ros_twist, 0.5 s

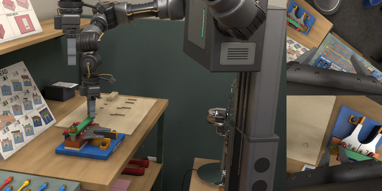R 495 -181 101, 0 0 -100, -19 98 0, 27. L 571 272 422, 0 0 -100, 0 100 0, 110. Base. Camera 580 1498 665, -17 -95 -28, -99 16 3

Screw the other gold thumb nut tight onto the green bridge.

right_twist: {linear: {x: -0.001, y: 0.001, z: 0.000}, angular: {x: 0.00, y: 0.00, z: 0.36}}
right_gripper: {position: 0.042}
left_twist: {linear: {x: 0.000, y: 0.000, z: 0.000}, angular: {x: 0.00, y: 0.00, z: 0.00}}
left_gripper: {position: 0.110}
cmd_vel: {linear: {x: 0.000, y: 0.000}, angular: {z: 0.000}}
